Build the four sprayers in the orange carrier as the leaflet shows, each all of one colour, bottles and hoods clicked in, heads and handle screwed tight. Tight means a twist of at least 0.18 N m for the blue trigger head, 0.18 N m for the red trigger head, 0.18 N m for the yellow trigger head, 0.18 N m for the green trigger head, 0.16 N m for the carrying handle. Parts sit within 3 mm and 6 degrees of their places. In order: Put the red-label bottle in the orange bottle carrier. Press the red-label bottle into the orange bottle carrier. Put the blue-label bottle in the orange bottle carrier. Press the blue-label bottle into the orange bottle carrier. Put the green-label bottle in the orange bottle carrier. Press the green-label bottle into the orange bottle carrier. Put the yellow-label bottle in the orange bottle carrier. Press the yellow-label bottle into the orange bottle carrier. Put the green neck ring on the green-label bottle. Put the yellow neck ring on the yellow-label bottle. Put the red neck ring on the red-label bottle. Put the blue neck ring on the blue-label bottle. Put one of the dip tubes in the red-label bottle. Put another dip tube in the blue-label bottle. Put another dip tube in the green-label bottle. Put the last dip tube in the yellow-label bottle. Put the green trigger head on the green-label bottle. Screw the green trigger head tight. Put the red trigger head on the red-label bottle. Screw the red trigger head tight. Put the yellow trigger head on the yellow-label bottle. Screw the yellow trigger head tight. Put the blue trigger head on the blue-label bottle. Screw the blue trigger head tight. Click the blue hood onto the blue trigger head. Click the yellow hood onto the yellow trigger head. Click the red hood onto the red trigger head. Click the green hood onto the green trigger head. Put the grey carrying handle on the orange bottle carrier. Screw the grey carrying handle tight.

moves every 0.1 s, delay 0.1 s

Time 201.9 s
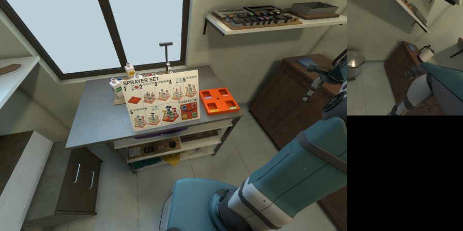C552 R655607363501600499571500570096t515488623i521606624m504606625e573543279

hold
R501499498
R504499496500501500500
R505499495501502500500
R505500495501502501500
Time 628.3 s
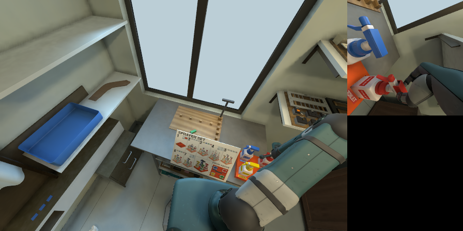C552 R664709328548586482538498593008t515531624i515562625m507545563e607578294

hold
R500500500500500500500
hold
Rt502520493i504479492
R500504500t504532486i506468484
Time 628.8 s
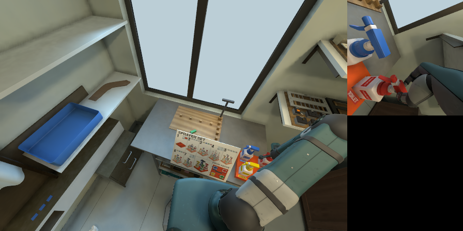C552 R664710328548586482538498593007t515531624i515562625m507545563e608579294

R500508500t504535484i507465482
R500511500
R500514500
Ri507465482
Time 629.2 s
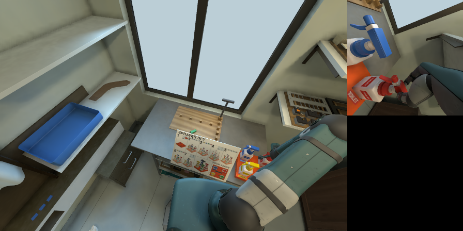C552 R665711329549585482538498593006t514532623i515561625m507545563e609581295

R500511499
R500507499
R500503500t505527489i505473488
R501501500t501509497i501490497
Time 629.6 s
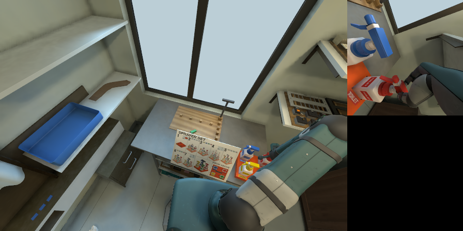C552 R665711328549585482538497593006t513532623i515561625m507545563e609581295

R500500500t499499500i500501500
R500499500t499497500i500503500
R500498500t499496500i500504500
Rt501492500i500508500m500498503
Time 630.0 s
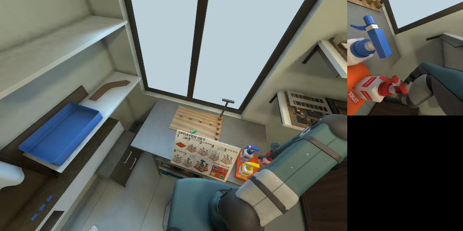C552 R664710328548586482538498593010t513530624i515564625m507545563e608580294

Ri500506500m500499504
Rt502496501m500499509
Rm500499507
R500498500m500500506
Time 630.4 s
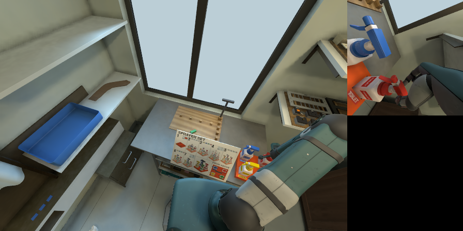C552 R664710328548586482538498593020t514522624i515571625m507543568e608580294

R499490500
R498482501
R494483503500499501500
R490489505
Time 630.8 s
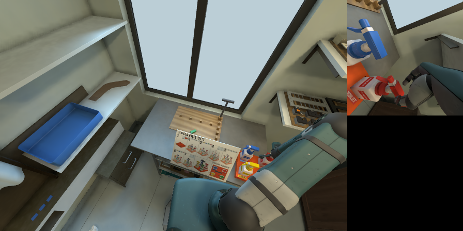C552 R664706328548586482538498593020t515522625i515571625m507543574e606576293

R486495508501499502500
R482496511501499503500t500506500i500496500
R471495516502498504500
R460494522502497505500t500506500i500495500
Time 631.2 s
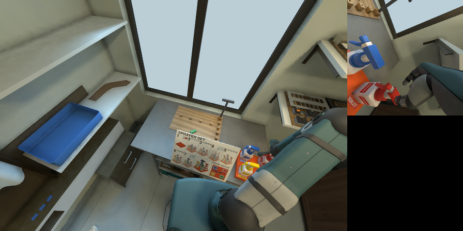C552 R658703331546587484536498593019t515524625i515570625m507543574e602573294

R454495526502496506500t500505500i500495500
R452496528502495507500t500505500i500495500
R451497528502495507500t500505500i500495500
R451497528502495507500t500505500i500495500
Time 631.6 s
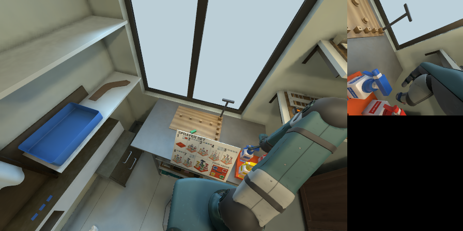C552 R640701341540591489531498595008t515531625i516564625m507543574e594568300

R450498529502495507500t500505500i500495500
R450500529501495507500t500505500i501495500
R450500529501495507500t500505500i501495500
R450500529501495507500t500505500i501495500
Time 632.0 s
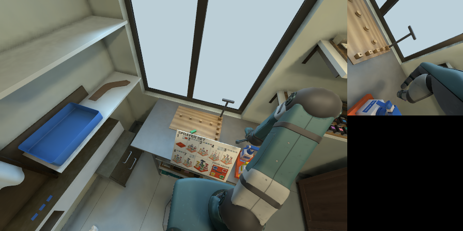C552 R619700353531595494524499597000t515537625i516558626m507543574e584566306

R450501529500495507500t500505500i501495500
R450502529500495507500t500504499i500497499
R450506529499495507500t501508497i501492497m500500498
R450510529499495507500m500500497
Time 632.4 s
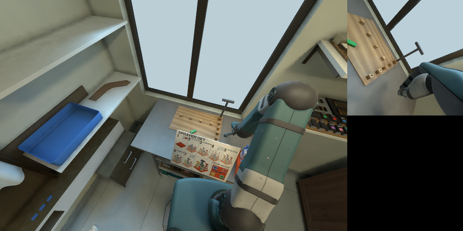C552 R599701365522598496517500599000t515541625i517553626m507543574e574565312

R451513529499495506500t500505499i500495499m500500497
R452517527499495506500t500505499m500500497
R453521526499496506500i501496499m500500497
R455525526499497505500t501504498
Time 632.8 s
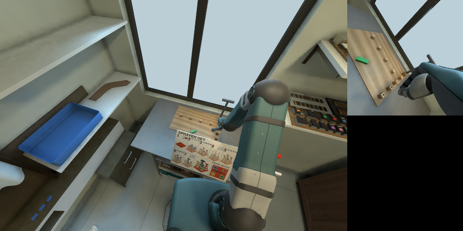C552 R579706376513599495509504600000t515542625i516553626m507543570e565570319

R457530524498497505500m499500500
R459533523498497505500t501505498m500500501
R461535522499498504500m500501500
R462536521499498504500m500500499
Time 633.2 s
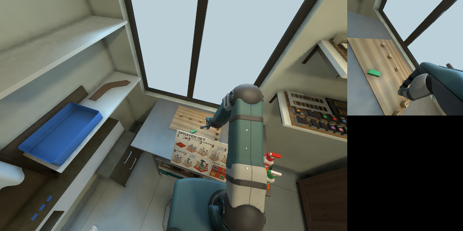C552 R562718386506600492504507600000t515542624i517553626m506543569e556582328

R463537521499498504500t500505499
R466535519499499503500
R474531514499499503500t500504498
R484524508
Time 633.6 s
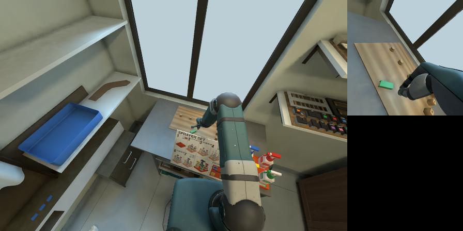C552 R547734395501599490501510599000t515542625i517553626m506544568e548598335

R493513504
hold
R499500500
R499500499500500500500
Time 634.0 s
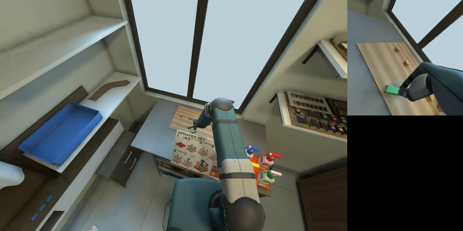C552 R542740397500599490501510599000t515542624i517553626m506544568e546605336

R500502500i501497499
R500509500
R500517500
R500521500
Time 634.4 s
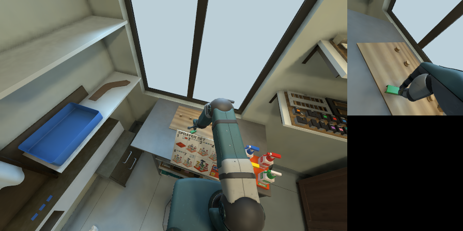C552 R542742397500599489501511599000t515542624i517553626m506544568e546607337

R500520500
R500516500
R500511501
R501506504
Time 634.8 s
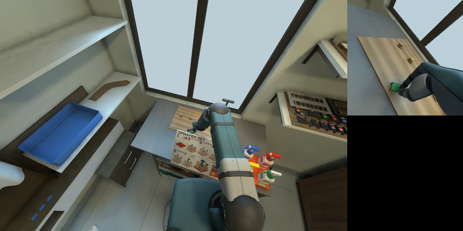C552 R542750397500599489501511599000t515542624i517553626m506544568e545614337

R502504509t500504498
R503504516
R504504521500501500500t501505498i500501500
R505503523
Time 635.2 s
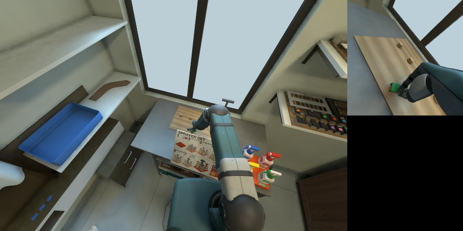C552 R542751401500599490501510599000t514539624i518549625m506544568e546617338

R506503524i500502500
R506503524t500504498
R505503523500501500500i500502501
R505503521
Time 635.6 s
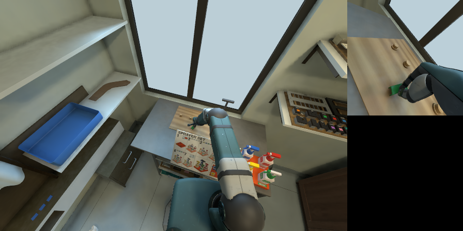C552 R544751411500599490502510599000t515539624i518550624m506544568e547623338

R505503518i500503501
R504503511
hold
hold
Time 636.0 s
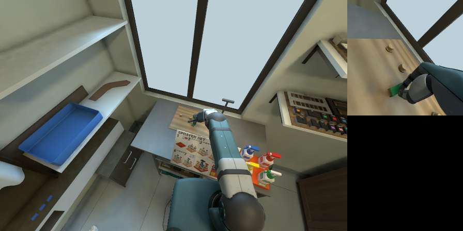C552 R545751419500599490503510599000t514539623i518550624m506544568e547629337

R501503499
R501501499
R501493499t501503499
R501482500
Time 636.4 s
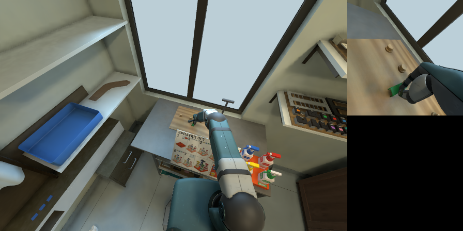C552 R545751419500600490503510599000t514540623i518551625m506544568e547629337

R501475501t500504499i500498500
R501476499t501508498i501494498m500500499
R500486499t500496501i499502501m500500506
R500495500
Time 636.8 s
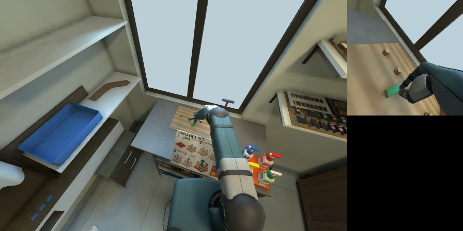C552 R546742418500600490503510599000t514542623i518552626m506544568e547620337

Rt500496501
Ri500499500
hold
R500501501501497498500t501497500i500498499
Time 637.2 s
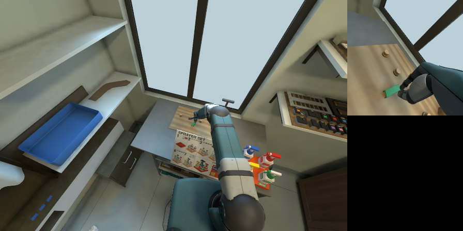C552 R546741418500599490503510599000t514537624i517555627m506544574e547619337

R500502502502493496500t501502499i500494498
R499503502504490494500t501507498i501491497m500500497
R499503502505488492500t501509498i501491497
R500503501504490493500t500501499i500500499m500500498
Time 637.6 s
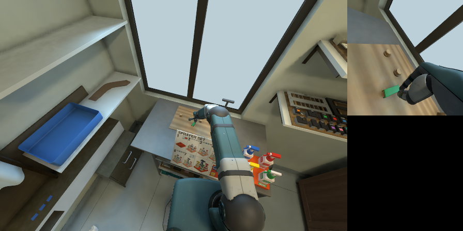C552 R546742419506600493494507600000t515538623i517550625m506544573e547620337

R500502502503493495500t500487501i498516502m500500502
R500502502503492495500t500479501i498526502m500500503
R500503502504491493500t500481501i498523500
R500504501504492494500i499513499
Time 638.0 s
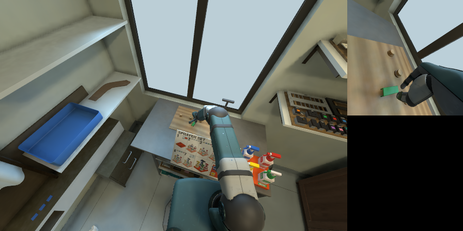C552 R546743420515599500481503598011t515528624i516564627m506544573e546621337

R500505501503494496500t500496500
R500505501502495496500t500499500
R500505501502495496500
R499503500
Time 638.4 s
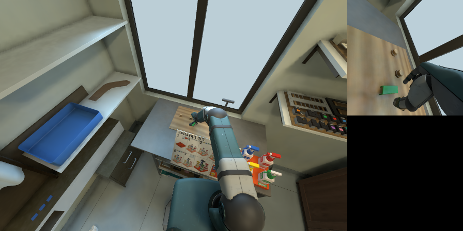C552 R546745421522597506472500596028t515517624i515576626m506544574e546623337

Rt500501500i500499500
hold
hold
R499501499502495496500t500502500i500497500
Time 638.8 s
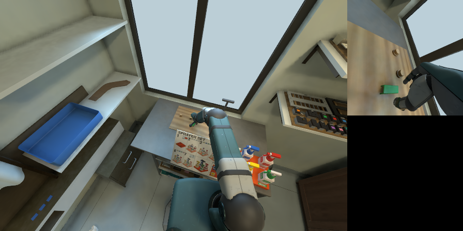C552 R546745421524597508469500595027t515518624i515576626m506544574e546623337

R497502498504490492500t500506499i500493499m500500499
R495504497507485488500t500501500i500497500m500500501
R493506496508482485500t500505500i500495499m500500499
R493506495508482485500t500500501i500499500m500500501
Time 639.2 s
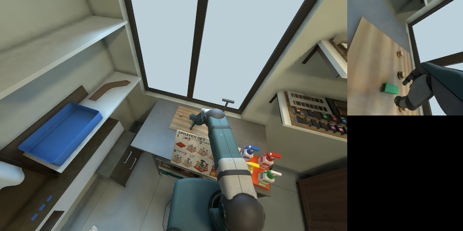C552 R545746421534592519454498589022t515521624i515571625m506543574e545623337

R495507495508485486500t500505499i500495499m500500499
R497510497506490491500t500499500i500502500m500500501
R498514499503495495500
R499516500501498498500
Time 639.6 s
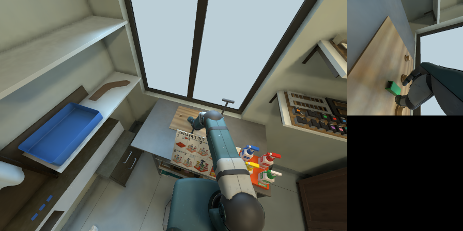C552 R544750420544583535438500578018t515524624i515570625m506543574e542627337

R499515499t500504500i500497500
R500509500
R500503501t500504500
Rt500504500i500497500
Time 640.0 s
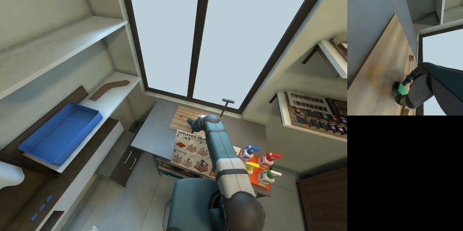C552 R544755420544582536437500578015t515526624i516568625m506543574e542633336

Ri500497500
Rt500503500i500497500
Rt500503500i500497500
Rt500504500i500497500
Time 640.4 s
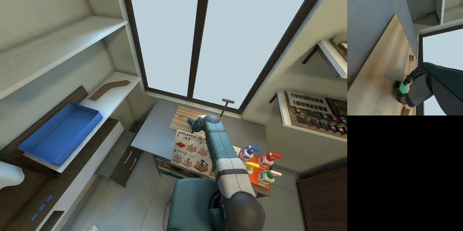C552 R543755420544582536437500578011t515529624i516566625m506543574e542633336

Rt500501500i500499500
Rt500504499i500495499m500500498
Rt501508497i501491497m500500497
Ri501491497m500500497
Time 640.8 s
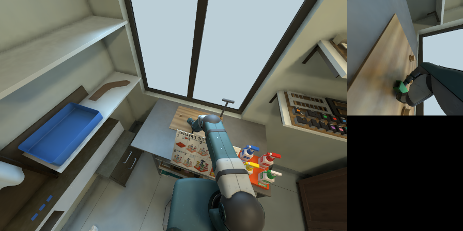C552 R543755420544582536437500578009t515531624i515565625m506543573e542633336

Rt500510497i501490497m500500497
Ri501491498m500500497
Rm500500497
Rt500509498m500500497
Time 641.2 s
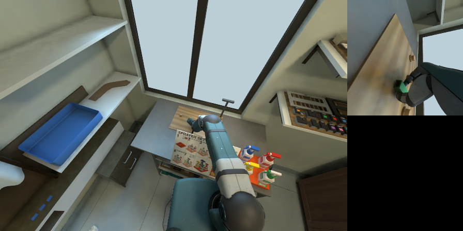C552 R543755420544582536437500578008t515532624i515564625m506544569e542633336

hold
R500500500500501501500m500500497
R500499500497504504500
R501499501494508508500m500500497
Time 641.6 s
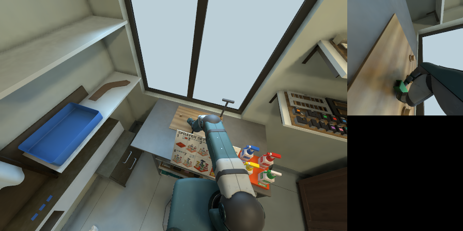C552 R543755420544583535438500578008t515532624i515564625m507544566e542633336

R501499502493510509500
R501500501494509509500t500507498i501492498
R501499501496506505500t500502499i500497499m500500501
Rt500499500i500501500
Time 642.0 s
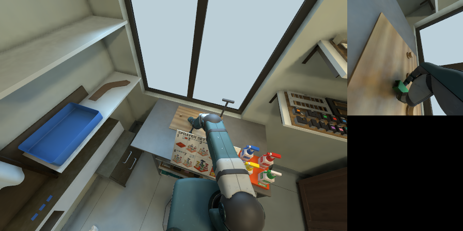C552 R543755420537590522449500586008t515532624i515564625m507544564e543632336

Rt500497500i500503500
Rt500497500i500504500
hold
Rt500497500i500501500m500500504
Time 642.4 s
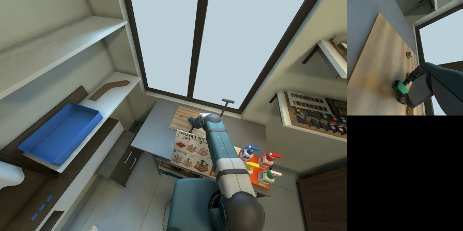C552 R544755420537591521449500586013t515528624i515568625m507544565e543632336

Rm500500506
Rt500498500m500500506
Rm500500505
Rm500500502
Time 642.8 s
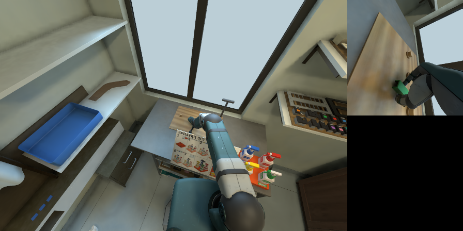C552 R544755420537591521449500586015t515526624i515568625m507543571e543632336

Rm499500502
hold
R500500500501500500500
R499501499503496496500
R498501498505491492500
R497501498506490491500m500500501
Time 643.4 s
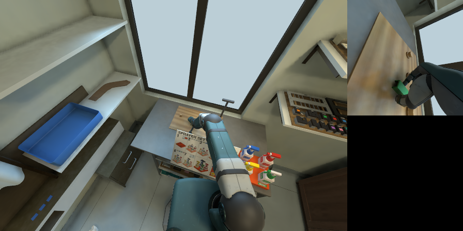C552 R544755420538590524447500585016t515526624i515568625m506543573e543632336

R497500498506491492500
R499501498504494494500
hold
hold
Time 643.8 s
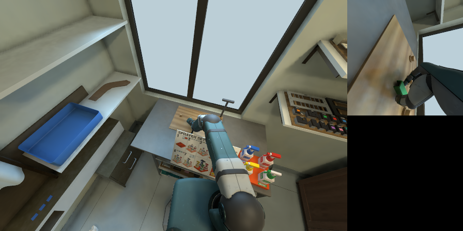C552 R543755420544583535437500578016t515526624i515568625m506543574e542633336

Rt500503500i500496500
hold
Rt500503500i500495500
Rt500503500i500495500
